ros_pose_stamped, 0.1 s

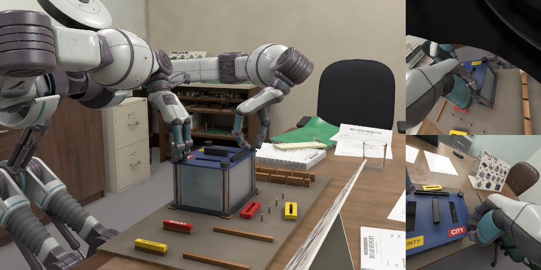R 586 -112 914, -1 3 -100, 75 -66 -3, 15, tips 21 39 153, 34 74 154, 9 75 154. L 729 77 914, 1 -2 -100, 79 61 0, 14, tips 23 -40 153, 34 -75 154, 9 -75 155. Base. Camera 1177 -1154 1223, -43 88 -21, 90 44 -1
right_pose: {position: {x: 0.5856, y: -0.1124, z: 0.9136}, orientation: {x: -0.911, y: -0.413, z: 0.000, w: 0.014}}
right_gripper: {position: 0.0155}
right_thumb: {thumb_x: 0.0207, thumb_y: 0.0389, thumb_z: 0.1527}
right_index: {index_x: 0.0341, index_y: 0.0744, index_z: 0.1544}
right_middle: {middle_x: 0.0093, middle_y: 0.0753, middle_z: 0.1542}
left_pose: {position: {x: 0.7292, y: 0.0770, z: 0.9137}, orientation: {x: 0.443, y: 0.897, z: -0.005, w: 0.007}}
left_gripper: {position: 0.0142}
left_thumb: {thumb_x: 0.0228, thumb_y: -0.0402, thumb_z: 0.1533}
left_index: {index_x: 0.0339, index_y: -0.0745, index_z: 0.1543}
left_middle: {middle_x: 0.0089, middle_y: -0.0751, middle_z: 0.1546}
base: {forward: 0.0000, left: 0.0000, turn_left: 0.000}

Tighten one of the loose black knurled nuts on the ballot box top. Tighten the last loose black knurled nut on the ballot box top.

right_pose: {position: {x: 0.5857, y: -0.1112, z: 0.9145}, orientation: {x: -0.936, y: -0.353, z: 0.002, w: 0.003}}
right_gripper: {position: 0.0000}
right_thumb: {thumb_x: 0.0236, thumb_y: 0.0486, thumb_z: 0.1507}
right_index: {index_x: 0.0331, index_y: 0.0699, index_z: 0.1531}
right_middle: {middle_x: 0.0091, middle_y: 0.0708, middle_z: 0.1526}
left_pose: {position: {x: 0.7288, y: 0.0758, z: 0.9142}, orientation: {x: 0.504, y: 0.864, z: 0.000, w: -0.002}}
left_gripper: {position: 0.0002}
left_thumb: {thumb_x: 0.0210, thumb_y: -0.0499, thumb_z: 0.1505}
left_index: {index_x: 0.0326, index_y: -0.0709, index_z: 0.1533}
left_middle: {middle_x: 0.0088, middle_y: -0.0708, middle_z: 0.1530}
base: {forward: -0.0002, left: 0.0000, turn_left: 0.000}
